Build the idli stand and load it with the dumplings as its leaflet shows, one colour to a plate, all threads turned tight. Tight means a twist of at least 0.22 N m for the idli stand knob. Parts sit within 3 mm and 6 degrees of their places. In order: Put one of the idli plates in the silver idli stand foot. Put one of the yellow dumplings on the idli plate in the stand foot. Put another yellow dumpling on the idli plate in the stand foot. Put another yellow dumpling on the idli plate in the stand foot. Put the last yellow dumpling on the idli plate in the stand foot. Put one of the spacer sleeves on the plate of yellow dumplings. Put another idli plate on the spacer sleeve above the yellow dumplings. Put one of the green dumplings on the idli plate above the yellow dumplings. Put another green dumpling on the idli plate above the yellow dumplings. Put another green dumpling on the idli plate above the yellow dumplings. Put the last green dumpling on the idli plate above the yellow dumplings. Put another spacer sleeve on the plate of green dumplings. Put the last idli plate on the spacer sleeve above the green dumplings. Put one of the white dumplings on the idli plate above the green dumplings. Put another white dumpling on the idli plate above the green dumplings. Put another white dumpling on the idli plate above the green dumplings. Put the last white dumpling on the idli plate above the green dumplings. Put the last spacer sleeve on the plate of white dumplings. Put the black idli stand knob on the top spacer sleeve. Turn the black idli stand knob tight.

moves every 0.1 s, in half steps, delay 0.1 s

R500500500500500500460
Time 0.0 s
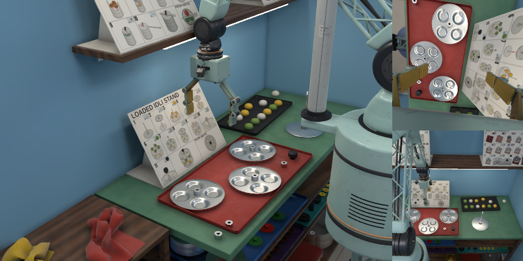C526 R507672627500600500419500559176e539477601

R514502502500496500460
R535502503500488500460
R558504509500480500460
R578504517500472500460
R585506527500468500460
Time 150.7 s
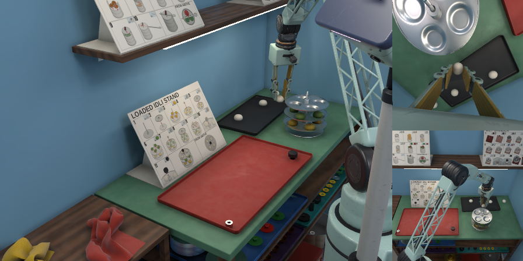C526 R594691739497599511402499479036e609544633

R582436477499504498500
R571446458
R557462440
R537486439496502497500
R519506448
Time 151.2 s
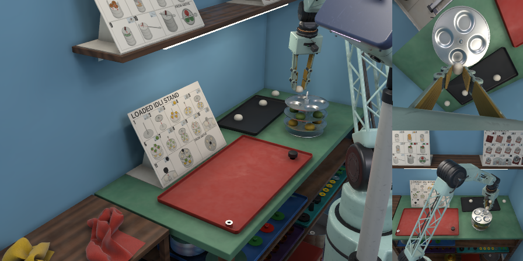C526 R612677729497599512402499481036e619533619

R505514470
R502510490
hold
hold
hold
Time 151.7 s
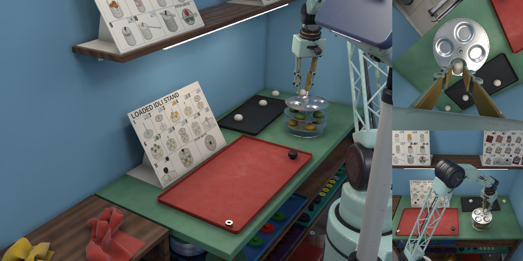C526 R614680723498599510402500482036e620531616

hold
R499518498
R500532496
R501530497
R502514499
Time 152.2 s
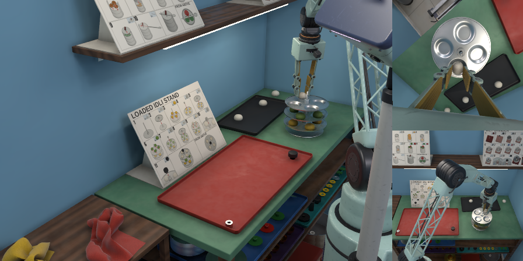C526 R614684723498600510402500482036e620532617

R500504500
hold
hold
hold
R500500500500500500516
hold
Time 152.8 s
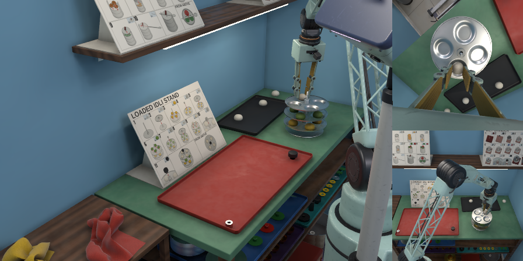C526 R614685723498599510402500482036e620532618

hold
hold
hold
hold
R498478505
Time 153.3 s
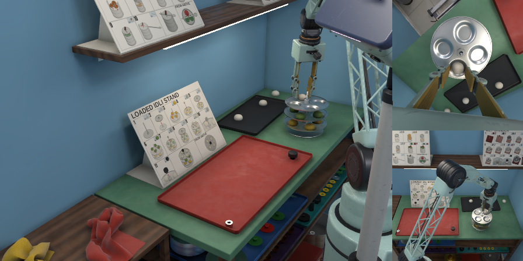C526 R614685723498599510402500482052e620532618

R497460517503500501500
R492474551504500500500
R486508588507500501500
R480536606508500503500
R481540604510500502500
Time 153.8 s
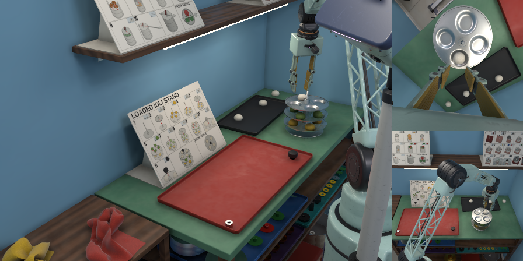C526 R612681733498599513402500482052e619535622

R472544604514500502500
R464546601514500502500
R454544595515500504500
R445546590515502504500
R434546582517502503500
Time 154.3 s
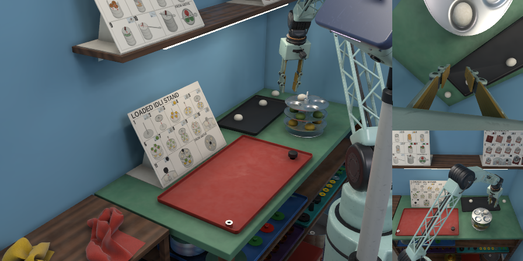C526 R604692759496598519402500481052e615550641

R425544578516500501500
R422544573516500501500
R424544567515500504500
R439540553
R456536538510500502500
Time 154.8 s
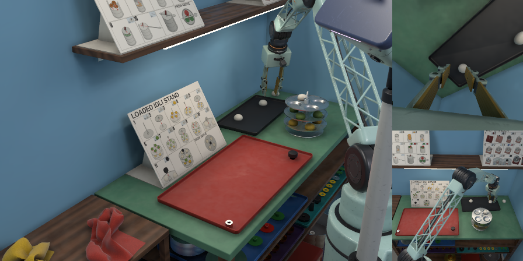C526 R585703779495596528402500482052e605564654

R477524521508500503500
R492512506
R500504500
hold
hold
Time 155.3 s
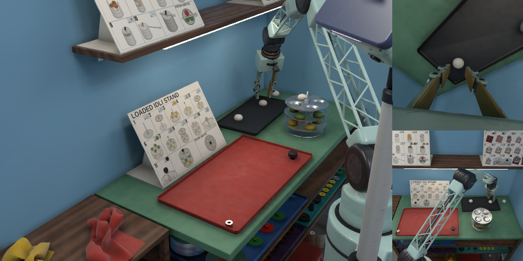C526 R579708784494595531402500482052e602569657

hold
R500514500
R500526500
R500534500
R499530498
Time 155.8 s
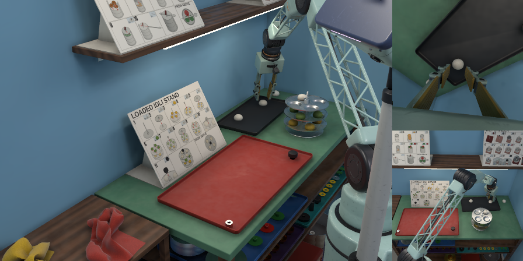C526 R579711784494595532402500482052e602570658

R499520498
R500510500
R500502500
R500502500
hold
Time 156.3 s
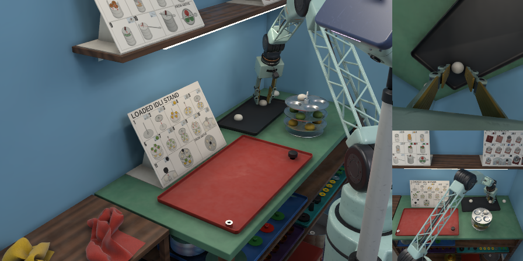C526 R579716784494595532402500482052e602572660

hold
R500500500500500500484
hold
hold
hold
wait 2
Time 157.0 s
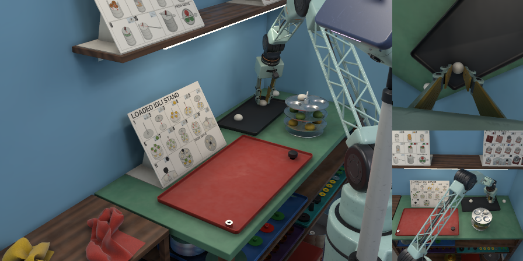C526 R579716784494595532402500482038e602572660

hold
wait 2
R500500500500500500497
R500500500500500500496
R500500500500500500509
R500500500500500500490
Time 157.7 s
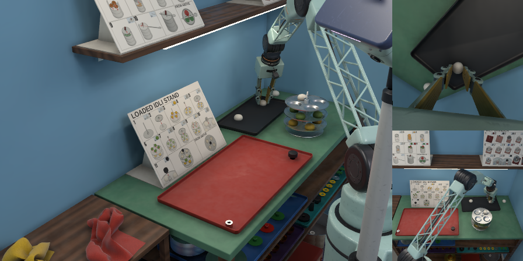C526 R579716784494595532402500482035e602572660

R500500500500500500510
R500500500500500500490
R500500500500500500497
hold
hold
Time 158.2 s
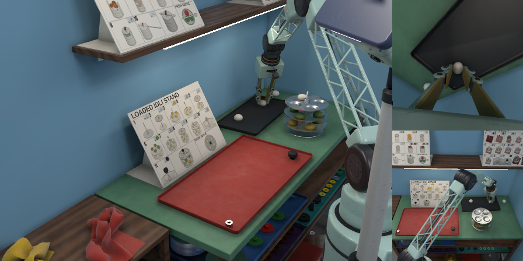C526 R579716784494595532402500482033e602572660

hold
hold
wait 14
R501476493
R504452482
R511432454500502500500
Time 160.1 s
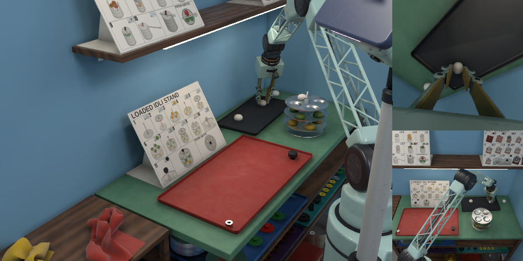C526 R579715784494595532402500482034e602571659

R518434428500504500500
R521434409
R524436405497504499500
R524442405
R524440405495504498500
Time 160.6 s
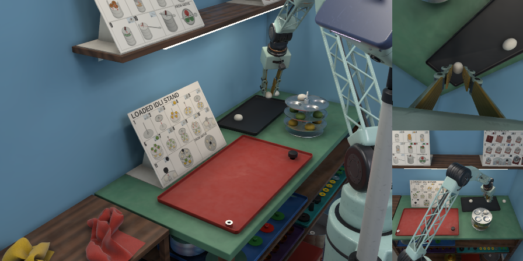C526 R584697765495594534401500485034e605551641

R523440403495504498500
R521440404493504499500
R522440406493504499500
R524440405495504498500
R526442404495504498500
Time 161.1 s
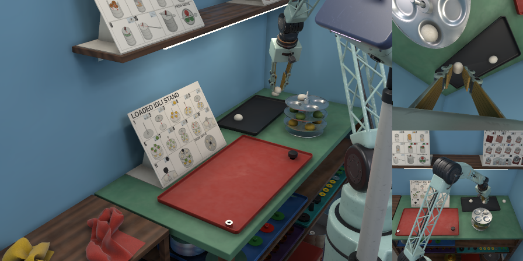C526 R590681740496594534401500488034e610532617

R527444403495504498500
R535452404493504499500
R545462403494504501500
R559482408496506500500
R570502413
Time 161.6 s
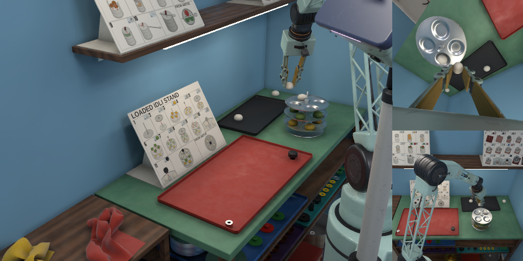C526 R599668714497594534400500492034e616519591

R576524424495504498500
R575538435495504498500
R554550455495504498500
R532550475
R512536492
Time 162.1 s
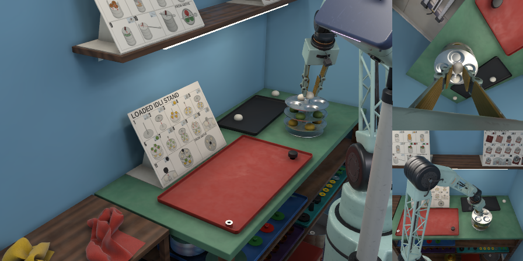C526 R616674696497594534400499495034e622515580

R504516498
R500504500
hold
hold
R500518500
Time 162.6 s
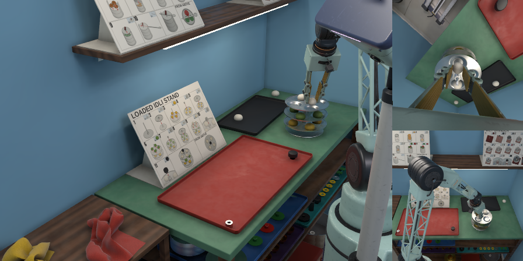C526 R618679695498594533400500496034e622516583

R500532500
R501530502
R501514497
R500504500
hold
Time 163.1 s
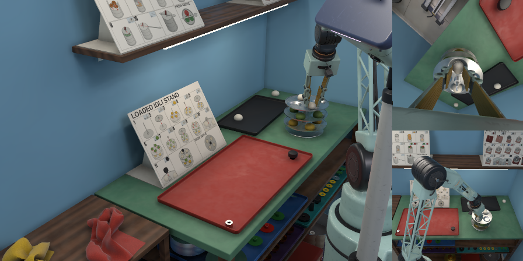C526 R618684694498595533400500496034e622517587

hold
hold
R500498500500500500518
hold
R500500500
hold
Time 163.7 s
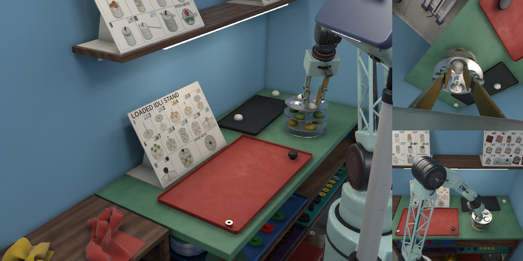C526 R618684695498595533400500496046e622517587

hold
hold
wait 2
R496476500
R487456500500498500500
R455454500500490500500
